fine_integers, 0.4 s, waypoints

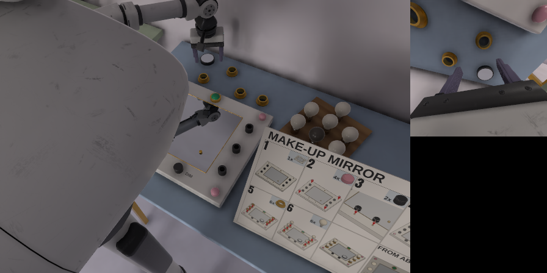R 773 140 72, 7 3 -100, -53 85 -1, 78. Base. Camera 96 -313 787, 44 33 -83, 53 -85 -6
77345,13990,7223,-8502,29454,182,7752,0,0,0

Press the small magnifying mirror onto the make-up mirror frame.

82485,18212,5194,-10363,28484,437,7752,-2,-1,0
